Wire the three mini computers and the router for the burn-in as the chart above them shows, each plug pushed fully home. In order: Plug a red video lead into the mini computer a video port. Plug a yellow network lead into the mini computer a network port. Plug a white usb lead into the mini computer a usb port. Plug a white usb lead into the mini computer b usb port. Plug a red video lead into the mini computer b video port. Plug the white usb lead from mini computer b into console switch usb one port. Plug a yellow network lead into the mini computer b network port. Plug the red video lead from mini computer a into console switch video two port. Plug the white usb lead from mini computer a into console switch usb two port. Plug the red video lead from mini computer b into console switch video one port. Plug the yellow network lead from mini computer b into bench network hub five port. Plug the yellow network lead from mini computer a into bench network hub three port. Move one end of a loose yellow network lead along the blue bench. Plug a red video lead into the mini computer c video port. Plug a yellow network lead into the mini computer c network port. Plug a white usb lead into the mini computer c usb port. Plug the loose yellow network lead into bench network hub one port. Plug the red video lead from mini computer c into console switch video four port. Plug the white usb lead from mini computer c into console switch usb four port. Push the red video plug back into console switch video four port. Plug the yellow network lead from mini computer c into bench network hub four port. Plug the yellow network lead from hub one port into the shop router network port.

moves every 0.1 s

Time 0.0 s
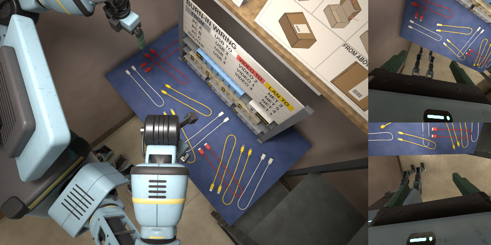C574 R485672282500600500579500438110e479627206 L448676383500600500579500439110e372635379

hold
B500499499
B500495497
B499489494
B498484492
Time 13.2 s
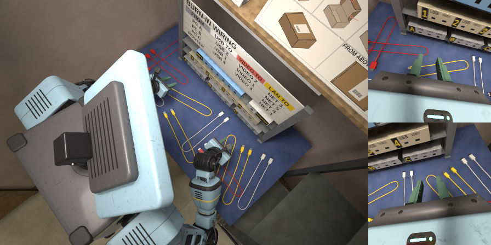C574 R549756304558564550565500424033e517750205 L484756380558564550565500424033e380749365

hold
hold
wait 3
L496502510499493501500
L491504521498485502500
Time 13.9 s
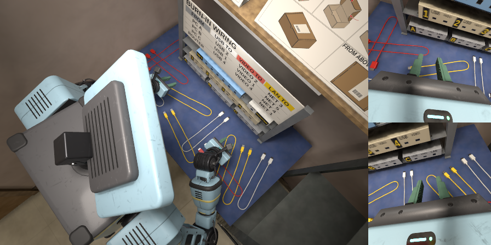C574 R549756304558564550565500424033e517750205 L483756382556565552568500426033e381750364

L485507533496476503500
L481509541495469504500
L478511546494466503500e523503498
L477512548494466503500
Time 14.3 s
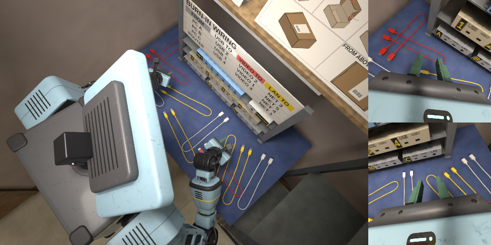C574 R549756304558564550565500424033e517750205 L475760398529571564592499460033e389752362

L476512549493466502500
L477513547493466501500
L477514547493466500500
L478515547493466499500
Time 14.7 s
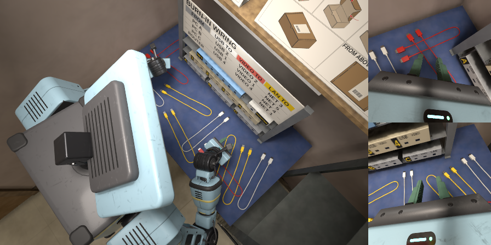C574 R549756304558564550565500424033e517750205 L466766419494578562600500509033e400751363

L478516547494466498500e528486512
L479518546494466498500e528482515
L480519543495468497500
L482521538495471496500
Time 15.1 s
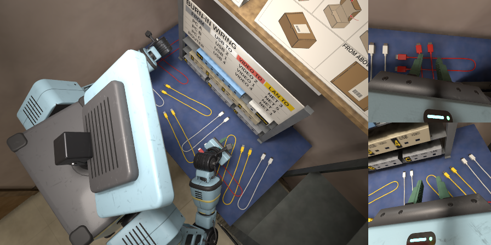C574 R549756305558564550565500424033e517750205 L457774438469584545583500556033e412744369

L486521532497478497500
L491523523498487498500
L495518513500494499500
hold
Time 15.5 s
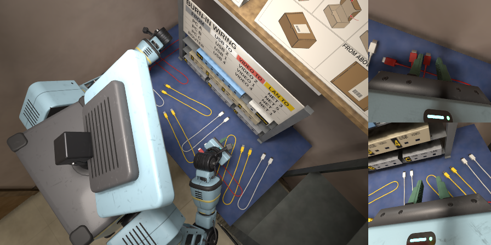C574 R549756305558564550565500424033e517750205 L452783448462586533568501574033e419736374

L500501502
L500501500500501499500
L500501500
hold
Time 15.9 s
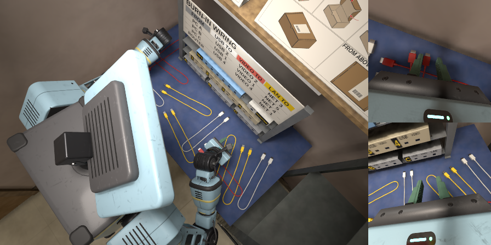C574 R549756305558564550565500424033e517750205 L452783448464587534568500573033e419737374

L500505499498501498500
L498513496495502495500
L497517496495502495500
L499514498
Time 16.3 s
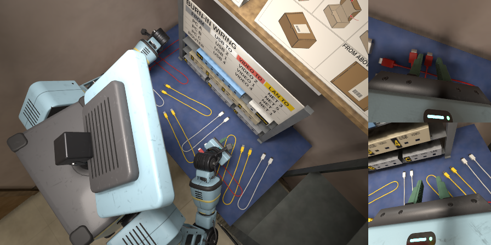C574 R549756304558564550565500424033e517750205 L451788447469590530569500572033e417738373

L500509499
hold
hold
hold
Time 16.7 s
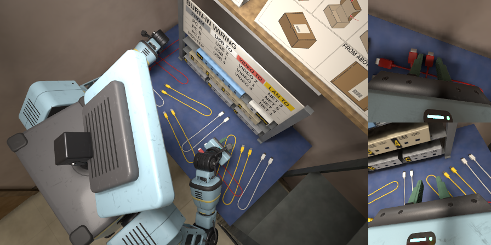C574 R549756304558564550565500424033e517750205 L451790447469590530570500572033e417738373

L500502500
L500504500
L500505500
L500505500
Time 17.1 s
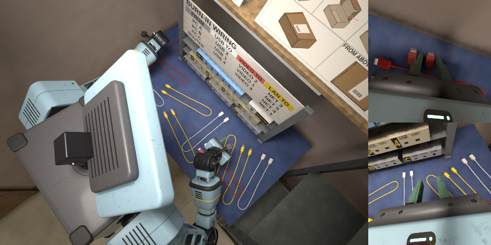C574 R549756304558564550565500424033e517750205 L451791447469590530570500572033e417738373

L500506500
L500500500
hold
hold
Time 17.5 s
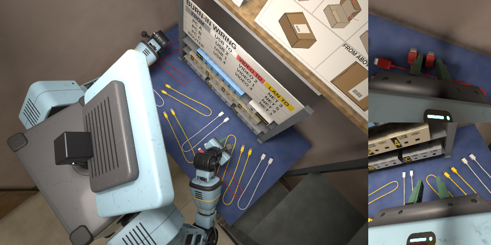C574 R549757305558565550565500424033e517750205 L451791447469590530570500572033e417738373

hold
hold
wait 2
L500500500500500500467
hold
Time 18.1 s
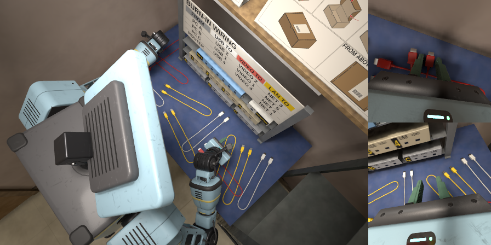C574 R549756304558564550565500424033e517750205 L451791447469590530570500572023e417738373

hold
hold
hold
hold
hold
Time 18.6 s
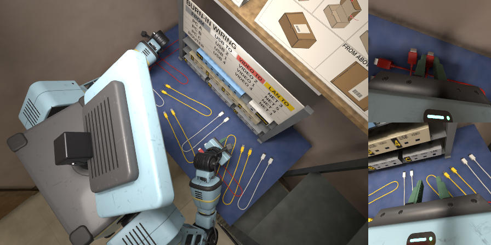C574 R549756304558564550565500424033e517750205 L451791447469590530570500572018e417738373

L504488496500505500500
L509477491500511500500
L517474482501520501500
L525479473501529501500
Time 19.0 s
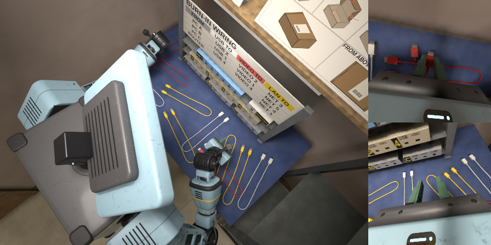C574 R549756305558564550565500424033e517750205 L455783443474590535580500559018e414742370

L531485468501534501500
L532489467501534501500
L534494466501534501500
L536496465501534501500e488507494
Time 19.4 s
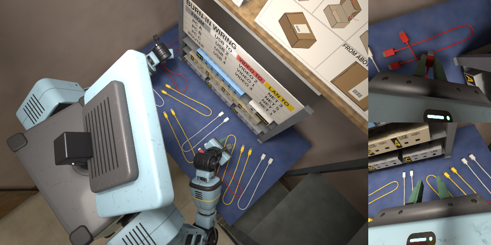C574 R549756304558564550565500424033e517750205 L471778427497589546600500507018e408748365

L537498464501535500500
L537499465501535500500
L538501465501534499500
L540502466501534499500
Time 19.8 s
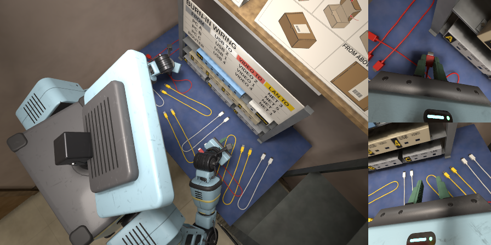C574 R549756304558564550565500424033e517750205 L487778412521588544590500457019e405750363

L541505467501534499500
L541506470501533499500
L536507480500523499500
L529507492500512499500
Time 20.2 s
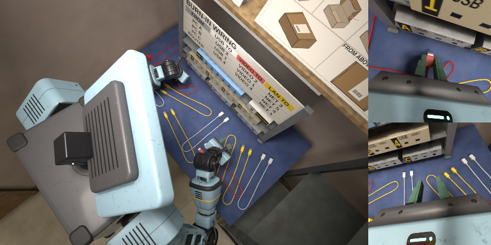C574 R549756304558564550565500424033e517750205 L503780401537587533566500425019e408749363

L517505498500505499500
L505501500500502500500
hold
hold
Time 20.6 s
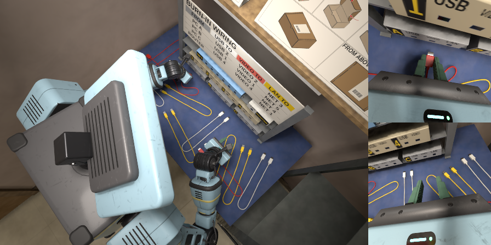C574 R549756305558564550565500424033e517750205 L506781401539587532564500423019e411748363

hold
L504501505
L507501510499500499500
L509500510
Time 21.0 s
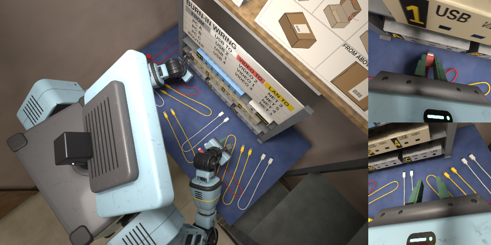C574 R549756304558564550565500424033e517750205 L508781404539587531564499423019e413747364

L508500508
L507500506
L505500504
L504500502
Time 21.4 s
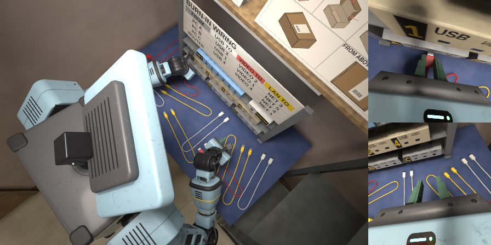C574 R549756304558564550565500424033e517750205 L510781406539587531564499423019e416745365

L504500503
L504500504
L505500505
L506500506
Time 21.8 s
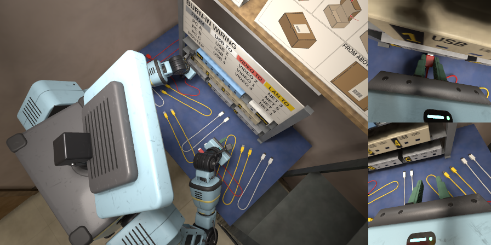C574 R548756304558564550565500424033e517750205 L511781407539587530564499423019e418745365

L507500507
L508500508
L509500508
L507500507
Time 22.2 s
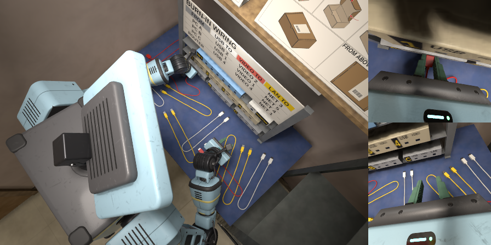C574 R548756304558564550565500424033e517750205 L512781408538588530564499423018e420743366

hold
hold
L503500503
L499500500502500498511
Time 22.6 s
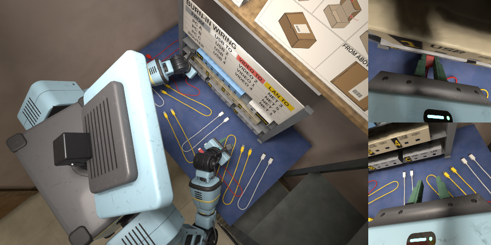C574 R549756304558564550565500424033e517750205 L512781408538587530564499423018e419744365

L498500499501500499500
hold
hold
L498498499
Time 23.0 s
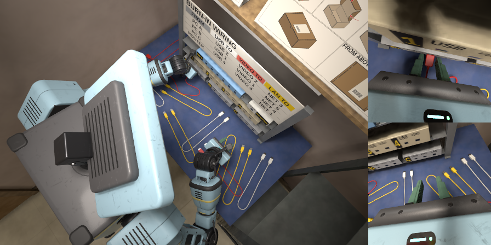C574 R549756304558564550565500424033e517750205 L512781407539587531564499423029e418744365

L493492495
L486484489
L478476481e478506503
L473471476
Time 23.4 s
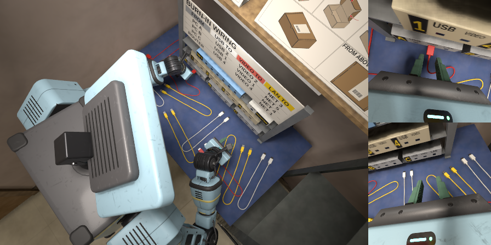C574 R549756304558564550565500424033e517750205 L505773401539587531564499423029e413746366

L475475479
L481482485
L490491491
hold
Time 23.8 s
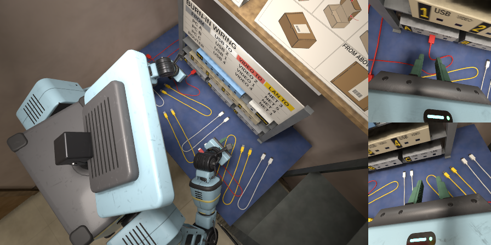C574 R549756304558564550565500424033e517750205 L498767396539587531564499423029e406748366

L500500500
hold
hold
L501499500e495491512
Le491483523
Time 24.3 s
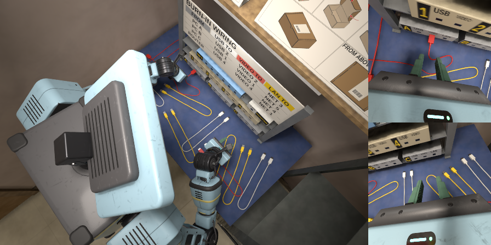C574 R549756304558564550565500424033e517750205 L498766396539587531564499423029e405747368

Le489479527
Le490478526
Le492476525
Le494476524
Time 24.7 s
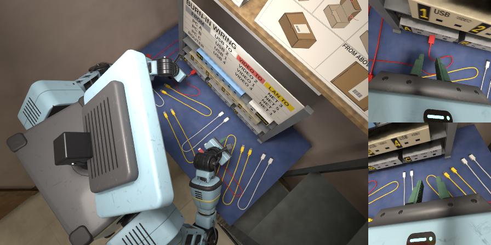C574 R549756305558564550565500424033e517750205 L498766396539587531564499423029e402737379

Le495475522
Le496474520
Le498473518
Le499474517
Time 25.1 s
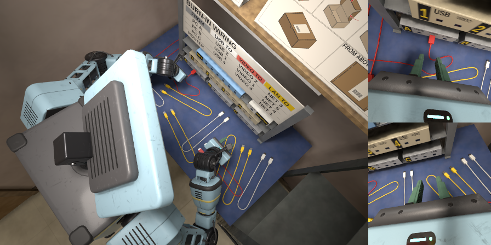C574 R549756305558564550565500424033e517750205 L498767396539587531564500423029e400726387

Le500474516
Le501474514
Le502474512
L501500499e503474511
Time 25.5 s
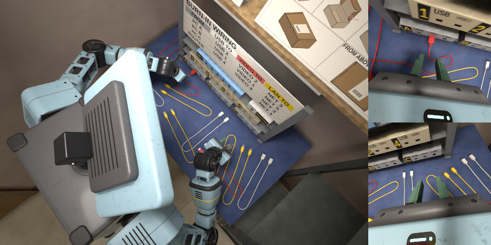C574 R549756305558564550565500424033e517750205 L498767396539587531564500423029e401715393

Le504474510
Le504476508
L500499500
hold
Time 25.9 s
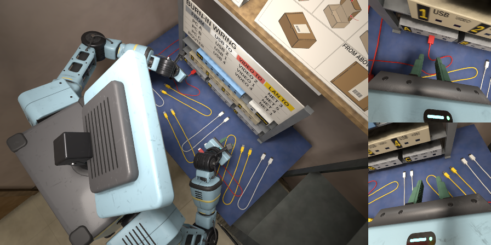C574 R549756304558564550565500424033e517750205 L498767396538587531564500423029e403706397

hold
hold
L499500500500499499496
L497501500500493500500e502499500
L494501500499485500500
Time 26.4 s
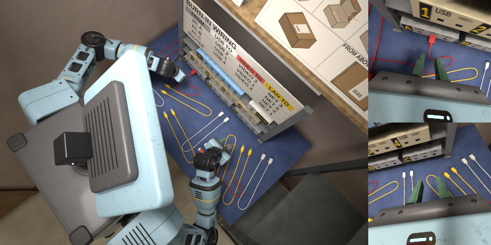C574 R549756305558564550565500424033e517750205 L497767396537587533567499426025e403706397

L492501500499476500500
L489503500499470501500
L487504499499467501500
L487504499499467501500e517508494
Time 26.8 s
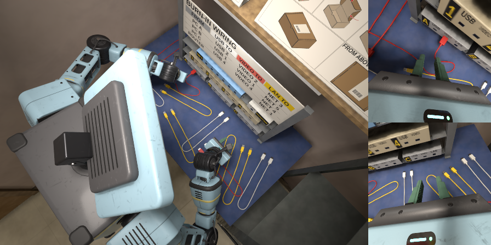C574 R549756304558564550565500424033e517750205 L493768396521588543591499459025e408710394

L486505498498467501500e516507494
L485505498498467500500e514508493
L485505497499466500500
L486506497499467500500
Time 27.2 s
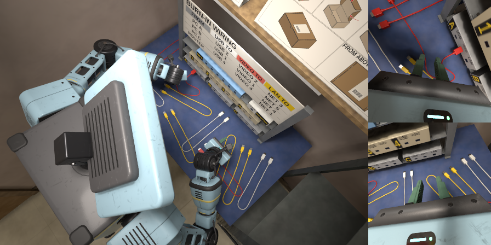C574 R549756305558564550565500424033e517750205 L487770395498589546600499507025e414713391

L486508496498467500500
L486508496499467500500
L486509495499467500500e507510492
L486510495499467499500e505509493
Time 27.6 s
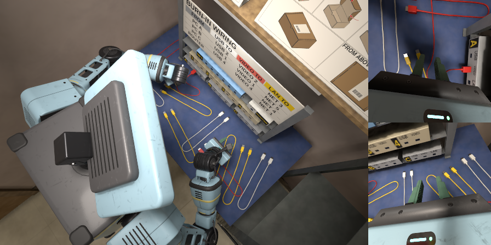C574 R549756304558564550565500424033e517750205 L481773393476590537584500554025e418719387

L487513495499467499500e503511493
L487516495499469499500
L490519496499478499500
L494519498500488499500
